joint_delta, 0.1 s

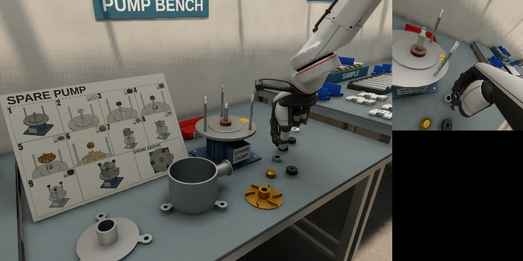R joints -18 16 137 -81 44 122, 489 11 73, -1 -1 -100, 57 -82 0, 23, tips 21 45 177, 34 88 178, 9 89 178, -14 61 79, -32 60 72. Torso joints 542. Base. Camera 215 708 426, 61 -68 -41, -75 -66 -1

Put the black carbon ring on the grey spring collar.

R500553498432479593485t500510497i499496499m500495498r500500500l501500501 B500500500
